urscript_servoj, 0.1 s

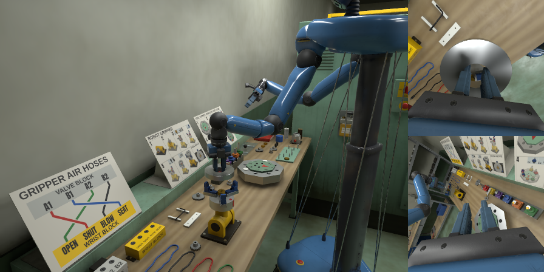R joints -26 41 71 59 -94 156, 534 224 1215, -27 82 -51, 80 -10 -59, 22. L joints 93 32 77 1 -110 68, 54 752 1052, 1 -2 -100, -33 -94 1, 24. Torso joints 832. Base. Camera -870 1334 1542, 84 -46 -29, -49 -87 -3
servoj([-0.4574, 0.7118, 1.2368, 1.0318, -1.6488, 2.7211]) # right
rq_move(194) # right
servoj([1.6253, 0.5652, 1.3371, 0.0120, -1.9169, 1.1836]) # left
rq_move(190) # left
set_torso([0.832])
set_base([0.000, 0.000, 0.0000])

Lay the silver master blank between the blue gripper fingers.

servoj([-0.4523, 0.7077, 1.2428, 1.0356, -1.6528, 2.7198]) # right
servoj([1.6838, 0.6258, 1.2763, 0.0130, -1.9081, 1.1952]) # left
rq_move(161) # left
